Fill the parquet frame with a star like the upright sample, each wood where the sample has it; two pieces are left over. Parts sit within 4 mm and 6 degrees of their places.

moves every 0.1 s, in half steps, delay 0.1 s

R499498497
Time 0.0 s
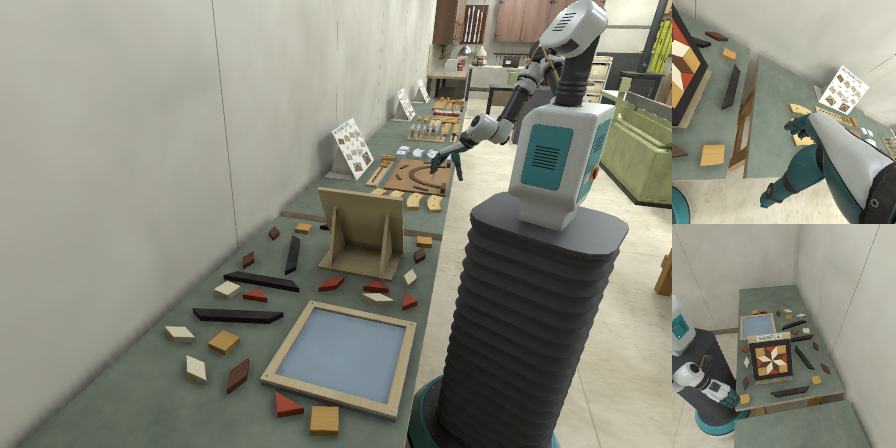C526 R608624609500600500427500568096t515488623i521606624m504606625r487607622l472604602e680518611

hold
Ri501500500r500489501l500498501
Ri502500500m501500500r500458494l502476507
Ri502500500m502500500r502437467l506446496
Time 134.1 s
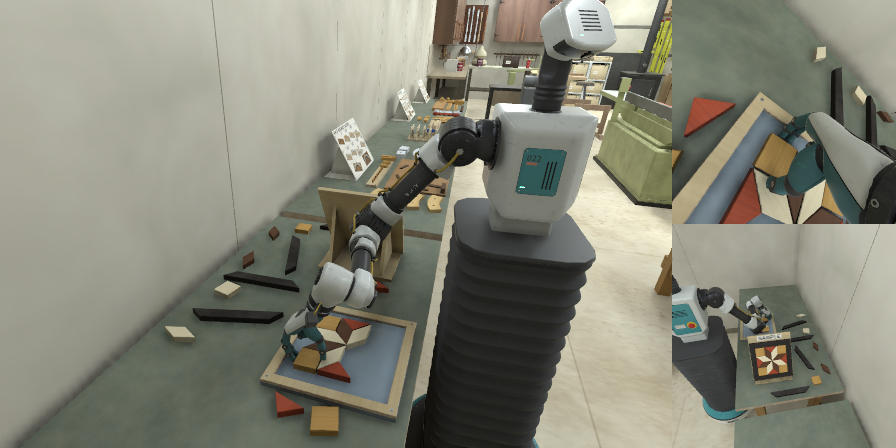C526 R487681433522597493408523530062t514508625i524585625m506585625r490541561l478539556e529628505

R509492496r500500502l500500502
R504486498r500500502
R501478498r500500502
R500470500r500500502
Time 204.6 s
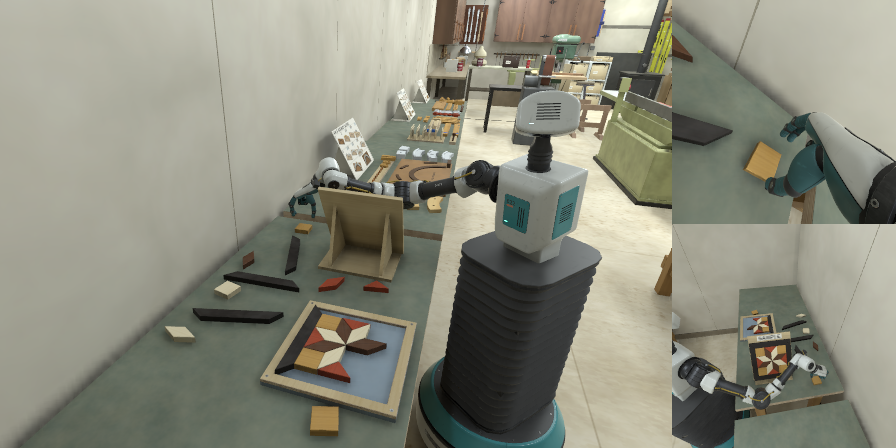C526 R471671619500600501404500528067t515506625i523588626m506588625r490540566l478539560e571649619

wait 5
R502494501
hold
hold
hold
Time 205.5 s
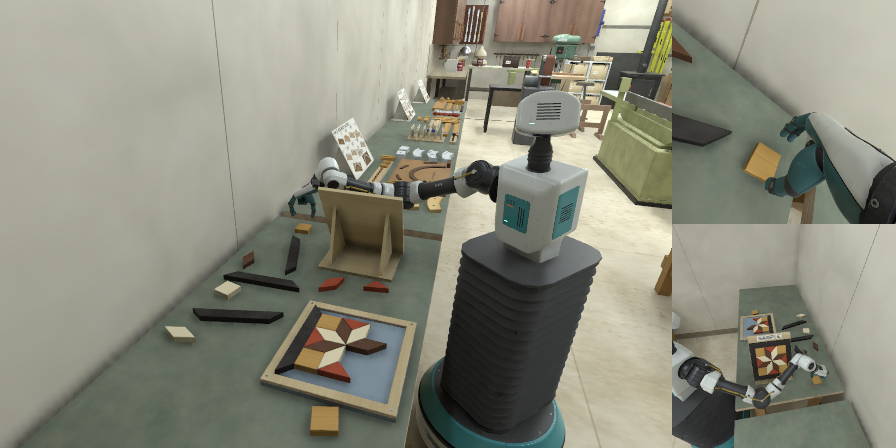C526 R471671620500600500404500528067t515506625i523588626m506588625r490540566l478539559e571649618

R503528499499500502500
R503558499499498502500
R504570500
R503554499
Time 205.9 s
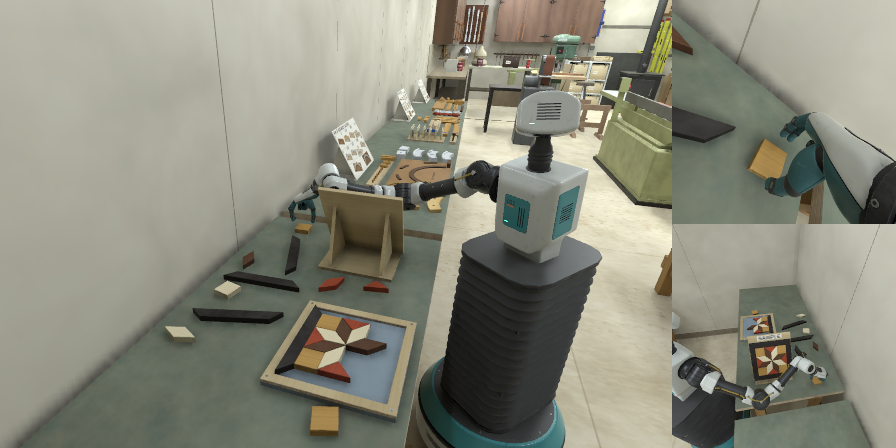C526 R470677620500600500404500528067t515506625i523588626m506588625r490540566l478539560e572651619

R503532499
R503514499
hold
hold
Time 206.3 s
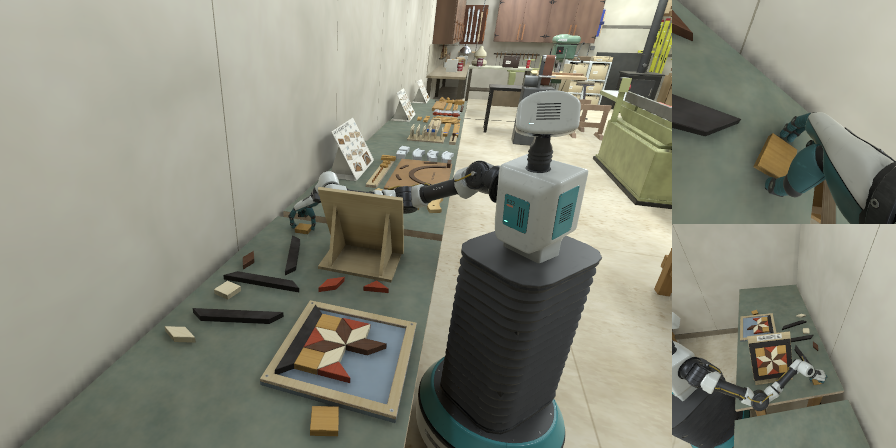C526 R470685620500600500404500527067t515506625i523588626m506588625r490540566l478539559e574654618

hold
Rt500505500i500495500m500495500
Rt500510500i500490500
Rt500504500m500495500
Rt500504500i500496500m500495500
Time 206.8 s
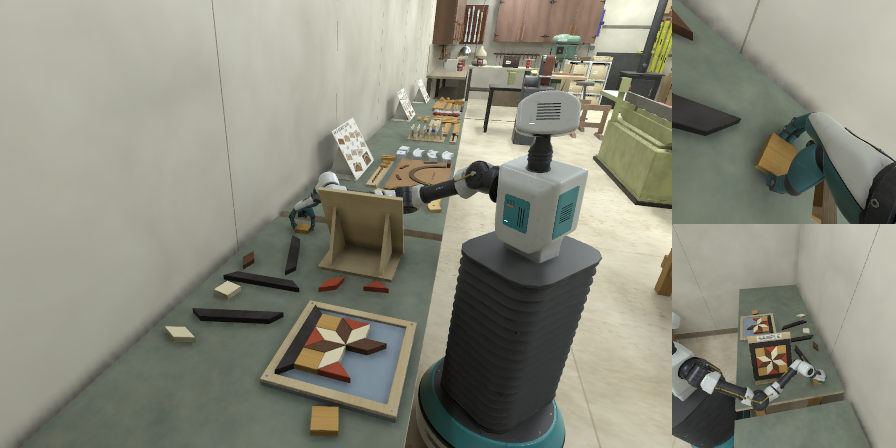C526 R470685620500600500404500527056t515511625i524581626m506583625r490540566l478539559e574654618

Rt500499500i500500499m500498500
Rt500506500i500498500m500498500
Rt500512499i500495499m500497499r500500497l501500497
Rt501516498i499493499m500495498
Rt501514498r500500497
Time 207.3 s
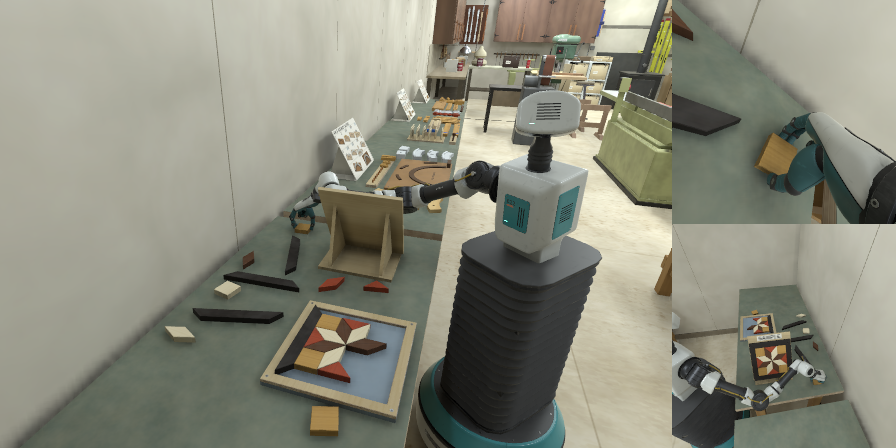C526 R470685620500600500404500527054t515512625i524581625m506581625r490540564l479539558e574654618

Rt501515498i499491499m500492499r500500497l501500498
Rl500500498
Rr500500497l500500498
R503492499r500500497l500500498
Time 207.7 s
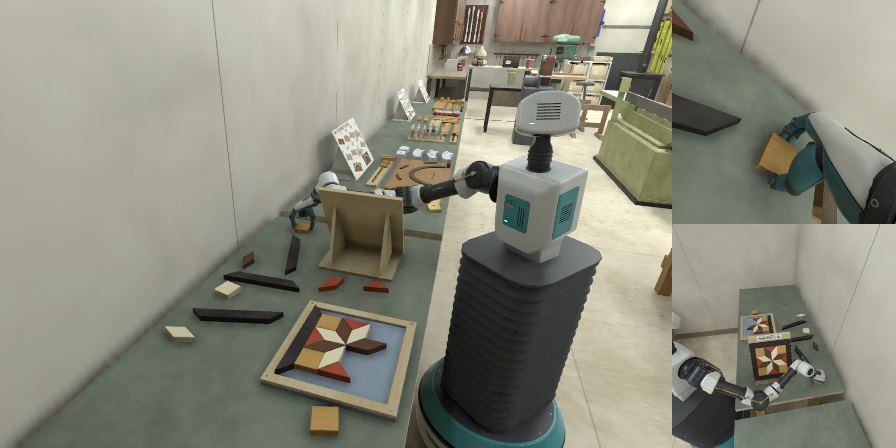C526 R470685620500600500404500527053t515513624i523580625m506581625r490540561l479540555e574654618

R503482499
R504468500r500501498l500501498
R504450500
R504430500
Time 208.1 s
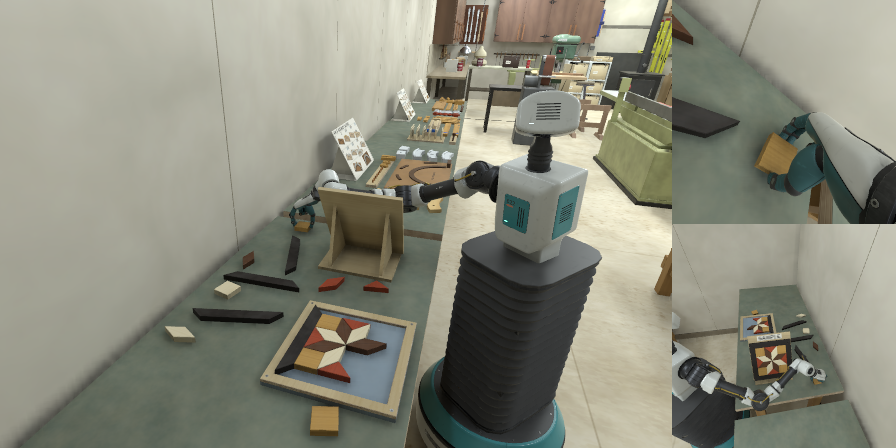C526 R470682620500600500404500527053t515513624i523580625m506581625r491540558l479540553e574653618

R505408499r499501499l500501499
R507394500498502499500
R507386500
R507384500r500501499l500501499
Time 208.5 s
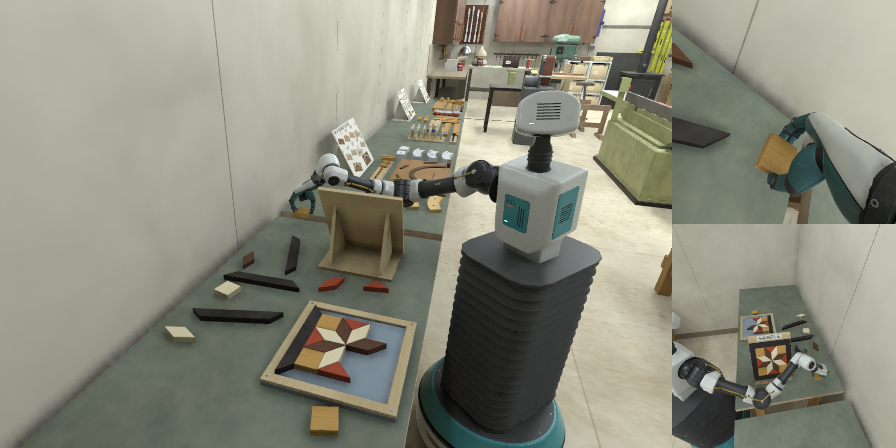C526 R471664620500600499404500528053t515513624i523580625m506581625r490541557l478541552e571647619

R505384499499500502500
R507384500
R507386500
R505386499
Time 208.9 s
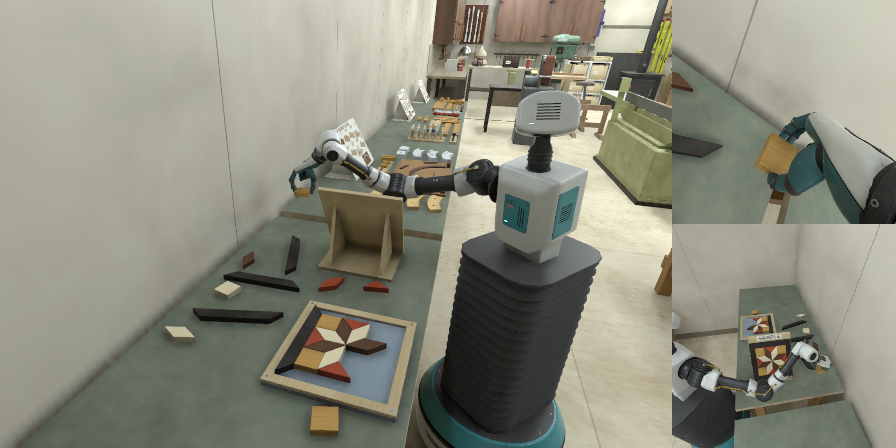C526 R471642620499600499404499528053t515513624i523580625m506581625r490542556l478542551e564640614

R504384498
R502386497
R501384498
R501386498503500499500
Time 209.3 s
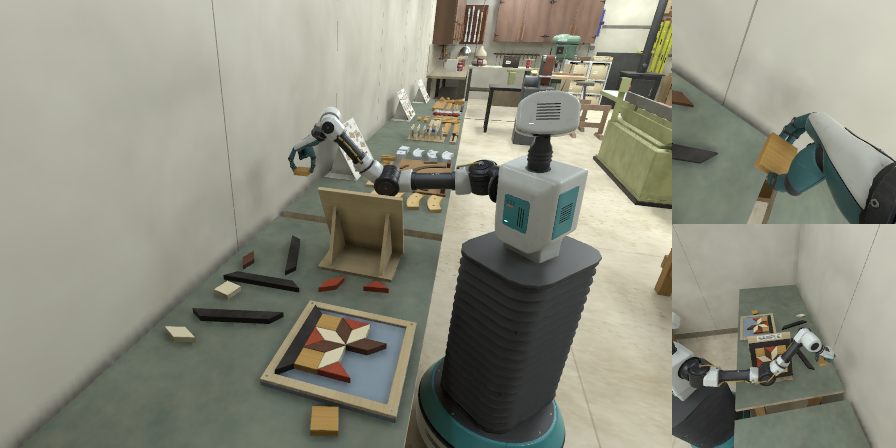C526 R471621620499600498404500528053t515513624i523580625m506581625r490542556l478542551e553628601

R498404499
R498426499
R500456500502498501500
R503478499
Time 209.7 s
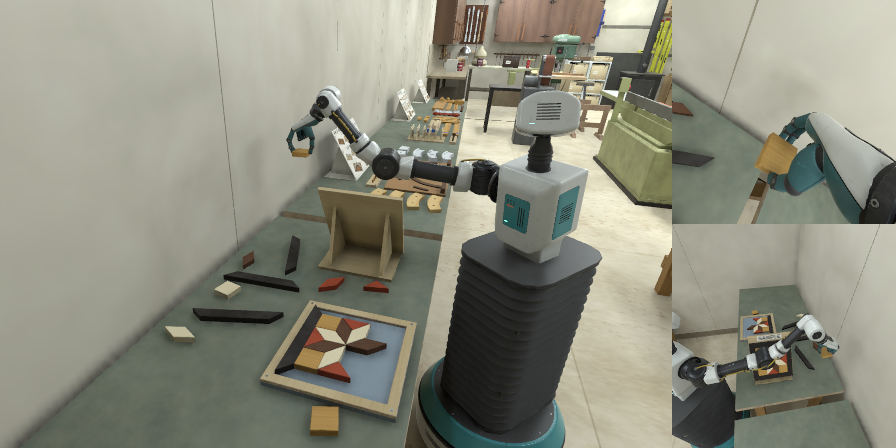C526 R471604620500600499404500528053t515513624i523580625m506581625r490542556l478542551e549607590

R503492499502500501500
hold
hold
hold
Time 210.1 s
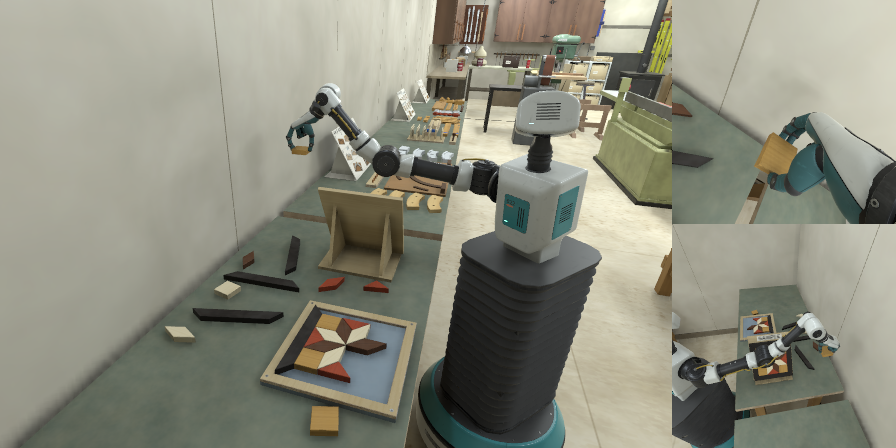C526 R470602620500600500404500527053t515513624i523580625m506581625r490542556l478542551e549604588

hold
hold
hold
R505498499
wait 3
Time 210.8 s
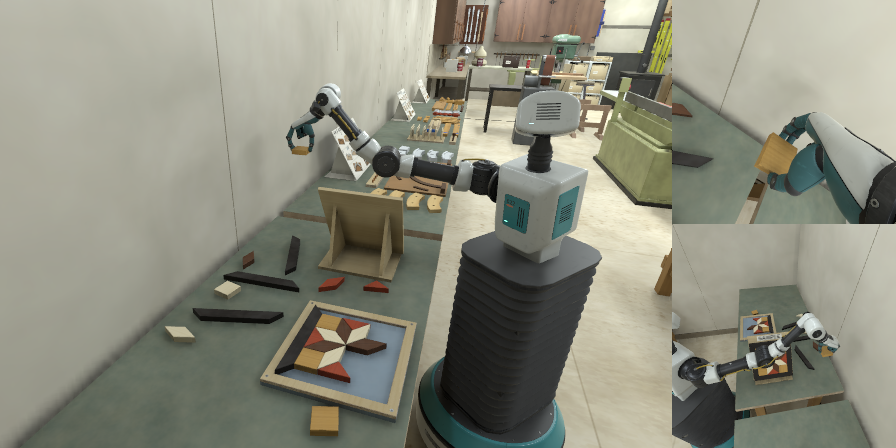C526 R470603620500600500404500527053t515513624i523580625m506581625r490542556l478542551e549605589

B499503503
B497513510
B493528521
B489541532
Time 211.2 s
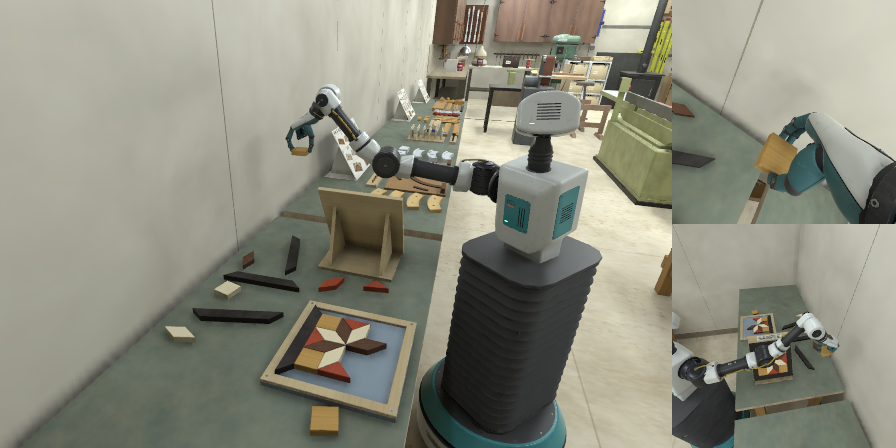C526 R470604617500600499404500526053t515513624i523580625m506581625r490542556l478542551e550605586

B486551540
B484557545
B484558546
B485554542
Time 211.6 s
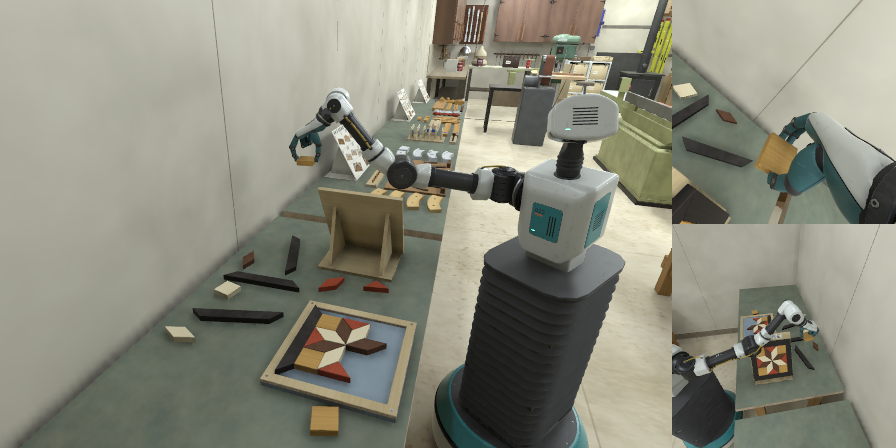C526 R479602579500600500401500515053t515513624i523580625m506581625r490542556l478542551e561605558

B487547537
B490536529
R500498504 B494522518
B498510509
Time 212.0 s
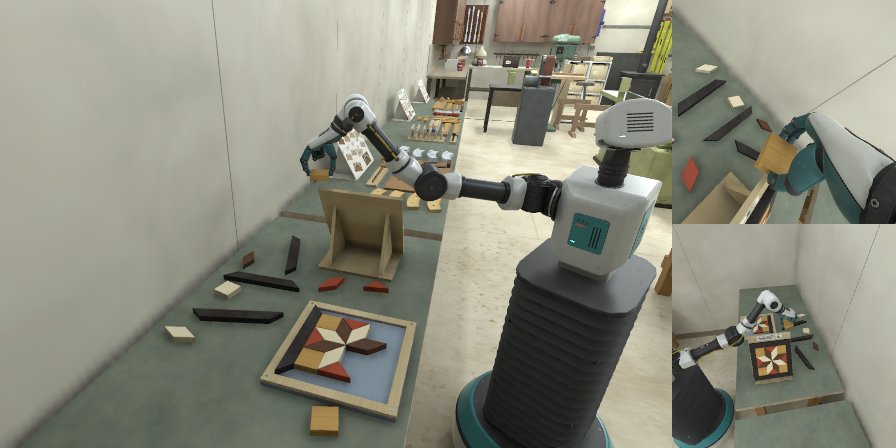C526 R490602547499600500400499505053t515513624i524580625m506581625r490542556l478542551e574605533

B504508515
B510515531
B514525547
B517531557
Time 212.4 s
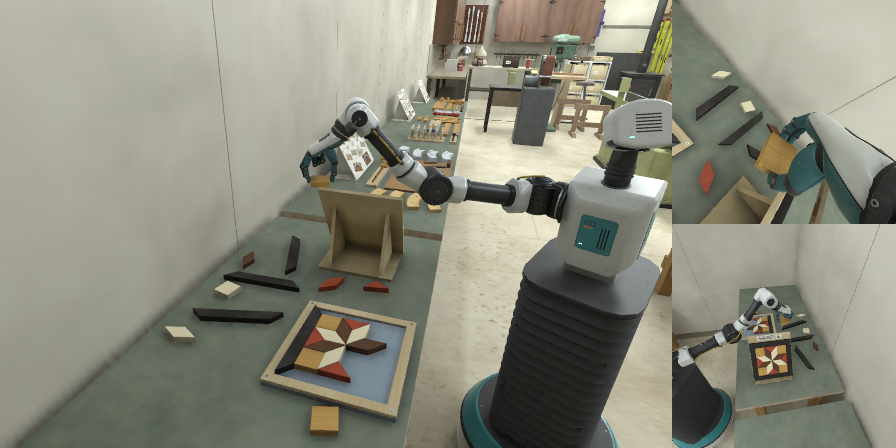C526 R491604532500600499400500499053t515513624i523580625m506581625r490542556l478542551e576605522

B518532559
Rt502515498r500501500 B516529554
B511522540
B506511521
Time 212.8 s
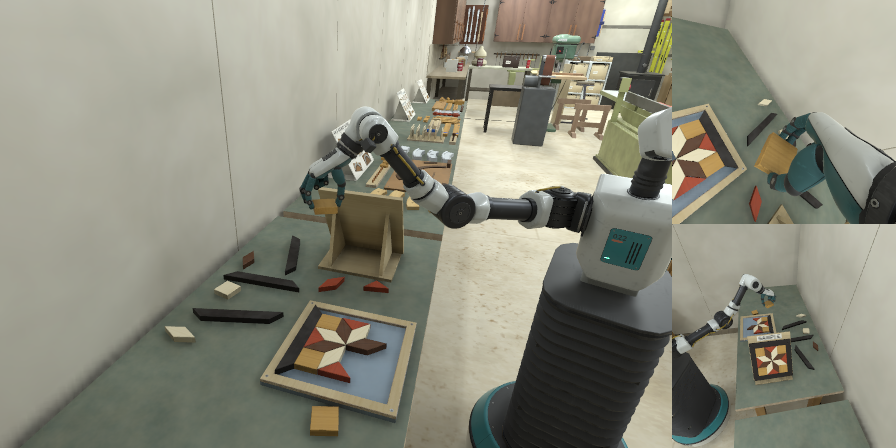C526 R496602479499600500402500483053t515513624i524580625m506581625r490542556l478542551e580605487

hold
hold
hold
hold
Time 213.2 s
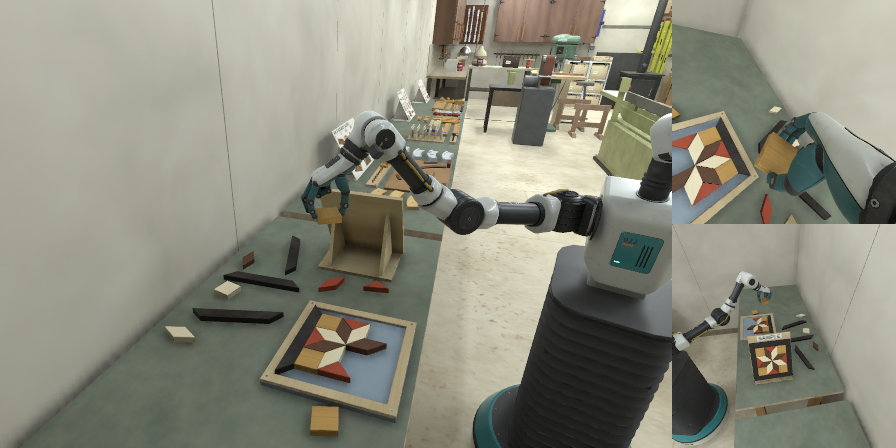C526 R497603472500600500402500479053t516513624i523580625m506580625r490543556l478542551e582605480

hold
hold
hold
hold
